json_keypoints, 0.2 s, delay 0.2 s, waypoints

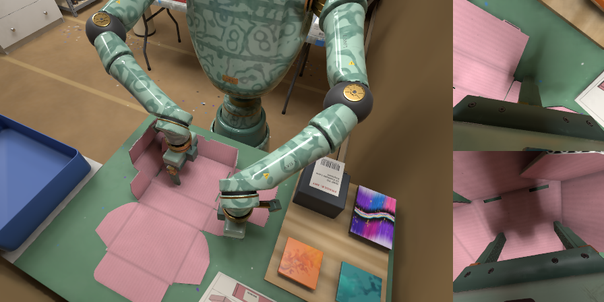R 471 -6 835, 0 0 -100, -100 -2 0, 99. L 577 211 832, 1 1 -100, 97 26 1, 0. Base. Camera 779 269 1474, -53 -23 -81, -42 91 1
{"right": {"points": [470.5, -5.9, 954.8, 530.2, -4.2, 834.8, 410.9, -7.0, 834.8]}, "left": {"points": [576.3, 209.1, 952.3, 586.8, 213.3, 832.4, 567.5, 208.2, 832.2]}, "base": [0.0, 0.0, 0.000]}

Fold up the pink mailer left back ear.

{"right": {"points": [470.8, -6.2, 942.8, 530.4, -5.1, 822.6, 410.6, -6.2, 822.9]}, "left": {"points": [577.4, 204.8, 962.3, 587.5, 207.0, 842.3, 568.2, 201.9, 842.2]}, "base": [0.0, 0.1, 0.001]}
